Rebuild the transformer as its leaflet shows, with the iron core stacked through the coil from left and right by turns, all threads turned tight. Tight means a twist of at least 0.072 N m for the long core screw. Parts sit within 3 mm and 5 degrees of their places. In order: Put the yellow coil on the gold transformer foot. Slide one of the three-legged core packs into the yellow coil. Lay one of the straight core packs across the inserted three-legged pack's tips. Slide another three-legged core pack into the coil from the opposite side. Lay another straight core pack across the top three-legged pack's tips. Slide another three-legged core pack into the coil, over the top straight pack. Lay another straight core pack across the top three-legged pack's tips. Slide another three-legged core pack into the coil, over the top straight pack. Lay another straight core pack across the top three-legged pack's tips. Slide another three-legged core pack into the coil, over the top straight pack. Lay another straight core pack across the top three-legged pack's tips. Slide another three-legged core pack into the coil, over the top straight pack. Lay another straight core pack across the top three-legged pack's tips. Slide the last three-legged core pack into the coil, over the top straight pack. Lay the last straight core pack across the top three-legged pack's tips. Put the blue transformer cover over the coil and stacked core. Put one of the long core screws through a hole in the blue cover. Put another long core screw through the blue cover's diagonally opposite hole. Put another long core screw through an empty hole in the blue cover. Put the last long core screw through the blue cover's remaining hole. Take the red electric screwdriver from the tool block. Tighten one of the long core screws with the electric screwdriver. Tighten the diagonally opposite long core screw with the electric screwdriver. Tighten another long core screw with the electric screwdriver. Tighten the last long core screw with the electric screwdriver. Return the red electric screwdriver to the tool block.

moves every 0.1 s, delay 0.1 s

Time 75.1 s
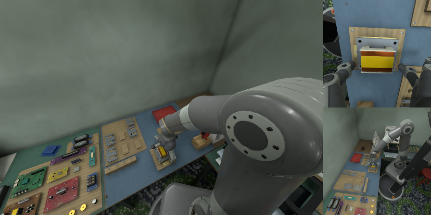C543 R506672330499600502458498591114t500430676i530621661m500567678r470624657e535528271

R500488500t500504500i500503497
R498475501t500504500
R494459503t500502500m500496500r500499501
R483458510499499500500t500507500i500495505m500487500r500496503
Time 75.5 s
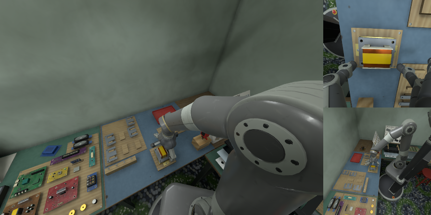C543 R505664330499600502459498591105t500434676i530624657m500563678r470625657e537526262

R467471521t500499500i500500501m500498500r500500499
R455488530499499500500t500500499i500501499m500504500r500502498
R451504532500498500500t500499500
R450512531i500502498
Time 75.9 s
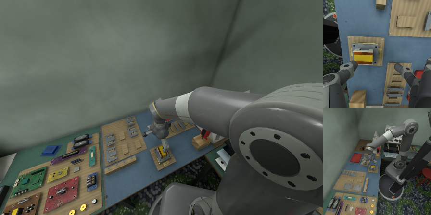C543 R490654340499600502457498590101t500435676i530623659m500560678r470625657e532529273

R449514532500499500500
R449514532500498501500i500504496
R450514532501498501500
R454513530
